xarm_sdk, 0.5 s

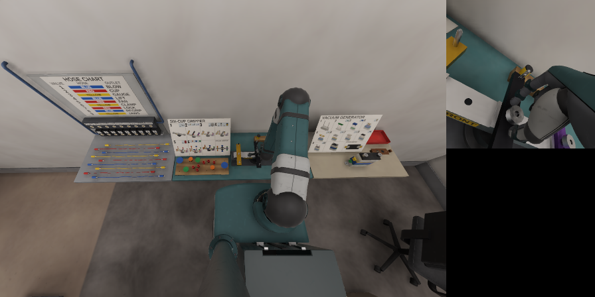R 475 -74 94, 0 0 -100, 98 -21 0, 16, tips 5 24 124, 25 65 126, 6 44 71. Head 0 62. Camera 4 173 1037, 47 0 -88, 0 -100 0
arm.set_servo_cartesian([474.5, -74.3, 93.8, -180.0, 0.1, 77.9])
arm.set_gripper_position(139)
arm.move_thumb(5.4, 23.8, 124.2)
arm.move_index(24.6, 64.7, 126.1)
arm.move_middle(6.4, 44.3, 70.9)
head.move(0.0, 62.0)

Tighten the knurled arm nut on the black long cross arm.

arm.set_servo_cartesian([474.8, -74.3, 94.0, -180.0, 0.1, 77.9])
arm.set_gripper_position(0)
arm.move_thumb(5.7, 37.0, 124.3)
arm.move_index(26.5, 52.0, 125.1)
arm.move_middle(6.4, 44.3, 73.1)
